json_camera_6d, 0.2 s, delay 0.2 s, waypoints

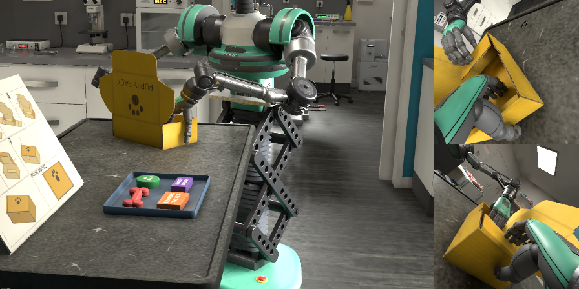R -273 -97 2055, 23 90 -38, 61 -44 -66, 58, tips 15 11 124, 21 85 125, 4 83 125, -12 83 122, -28 85 110. L -126 -21 1966, -9 99 11, 75 14 -65, 72, tips 15 -4 124, 21 -92 125, 4 -89 125, -13 -90 121, -28 -92 108. Base. Camera 484, 2 -97 -25
{"right": {"position": [-0.273, -0.097, 2.055], "rotation": [0.756, 0.081, 0.650, 0.613, -0.438, -0.657], "gripper": 0.058, "thumb": [0.015, 0.011, 0.124], "index": [0.021, 0.085, 0.125], "middle": [0.004, 0.083, 0.125], "ring": [-0.012, 0.083, 0.122], "little": [-0.028, 0.085, 0.110]}, "left": {"position": [-0.126, -0.021, 1.966], "rotation": [0.658, -0.022, 0.753, 0.748, 0.138, -0.649], "gripper": 0.072, "thumb": [0.015, -0.004, 0.124], "index": [0.021, -0.092, 0.125], "middle": [0.004, -0.089, 0.125], "ring": [-0.013, -0.090, 0.121], "little": [-0.028, -0.092, 0.108]}, "base": [0.000, 0.000, 0.000]}

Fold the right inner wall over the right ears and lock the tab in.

{"right": {"position": [-0.268, -0.074, 2.058], "rotation": [0.693, 0.060, 0.719, 0.719, -0.140, -0.681], "gripper": 0.046, "thumb": [0.015, 0.020, 0.123], "index": [0.021, 0.081, 0.125], "middle": [0.004, 0.081, 0.125], "ring": [-0.012, 0.078, 0.122], "little": [-0.027, 0.080, 0.110]}, "left": {"position": [-0.125, -0.014, 1.966], "rotation": [0.651, -0.022, 0.759, 0.756, 0.113, -0.645], "gripper": 0.057, "thumb": [0.015, -0.004, 0.124], "index": [0.021, -0.084, 0.126], "middle": [0.004, -0.090, 0.125], "ring": [-0.013, -0.090, 0.121], "little": [-0.027, -0.091, 0.109]}, "base": [0.000, 0.000, 0.000]}
